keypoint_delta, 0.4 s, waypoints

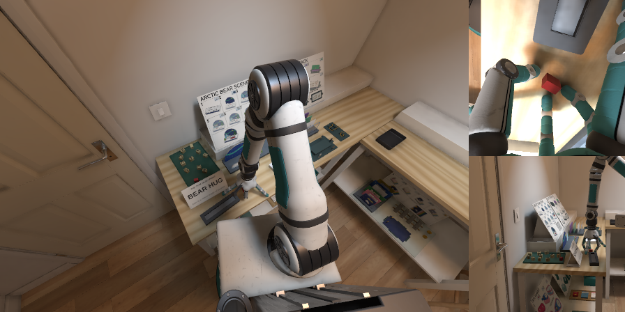R 59 868 383, 0 100 0, 3 0 100, 42, tips 0 -29 147, 112 -36 130, 18 25 147, -16 22 147, -110 -36 132. Base. Camera 1703, 0 83 57, 100 0 0

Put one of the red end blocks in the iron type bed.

R500476500500500504500500495t500501499i500499499m499498500r500500500l497499497 B500500500
